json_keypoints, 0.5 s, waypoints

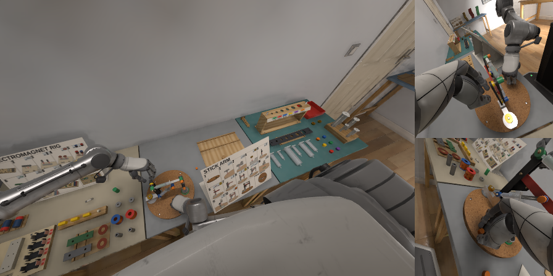R 323 38 30, 0 0 -100, 80 60 1, 15, tips 16 34 134, 25 66 135, 7 65 135, -11 44 72. L 467 130 214, -21 1 -98, 6 100 0, 11, tips 16 -37 134, 25 -64 136, 7 -64 135, -11 -65 131. Base. Head -24 52. Camera 123 -29 856, 56 -25 -79, -41 -91 0
{"right": {"points": [322.2, 37.3, 149.7, 308.7, 27.3, 29.6, 336.7, 48.2, 29.8], "thumb": [15.9, 34.3, 133.8], "index": [25.5, 66.3, 135.4], "middle": [6.7, 64.5, 135.3], "ring": [-10.7, 43.9, 71.8]}, "left": {"points": [492.3, 129.0, 331.2, 468.1, 145.6, 213.8, 466.2, 114.9, 213.9], "thumb": [16.3, -37.2, 134.3], "index": [24.9, -64.1, 135.7], "middle": [6.7, -64.1, 135.3], "ring": [-11.2, -64.8, 131.4]}, "base": [0.0, 0.0, 0.000], "head": [-0.420, 0.908]}

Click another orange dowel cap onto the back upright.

{"right": {"points": [321.9, 37.4, 148.9, 314.2, 31.6, 28.9, 330.2, 43.6, 29.0], "thumb": [16.1, 38.9, 133.7], "index": [25.6, 61.5, 134.7], "middle": [6.7, 59.6, 134.6], "ring": [-10.7, 43.9, 71.9]}, "left": {"points": [492.3, 128.9, 331.2, 468.1, 145.7, 213.8, 466.2, 114.7, 213.9], "thumb": [16.7, -37.1, 134.3], "index": [24.9, -64.0, 135.7], "middle": [6.9, -64.2, 135.0], "ring": [-11.2, -65.2, 131.4]}, "base": [0.1, -0.1, 0.000]}
